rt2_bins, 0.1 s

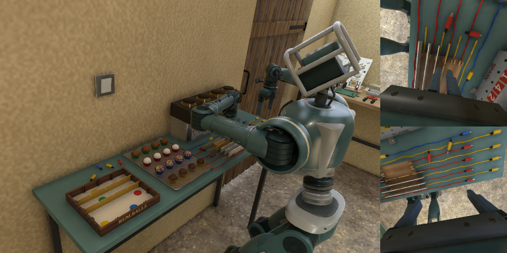R 357 -302 177, 0 -1 -100, 0 -100 1, 110. L 424 -70 64, 0 0 -100, 100 1 0, 14. Base. Camera -226 1010 731, 56 -69 -45, -74 -67 10

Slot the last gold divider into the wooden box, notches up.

0 128 128 128 128 128 128 0 128 129 121 128 128 126 222 128 128 128
